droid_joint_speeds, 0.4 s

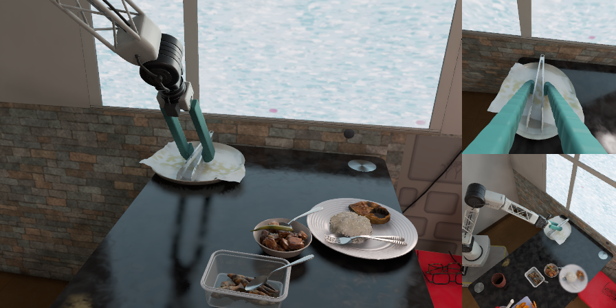R joints -6 24 109 54 27 -82, 974 240 799, 44 41 -80, 68 -73 0, 36. Torso joints 192. Camera 391 -792 1324, 52 75 -41, 83 -56 1

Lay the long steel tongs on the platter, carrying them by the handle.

[0.00, 0.00, 0.00, 0.01, 0.00, -0.01, 0.58, 0.000]
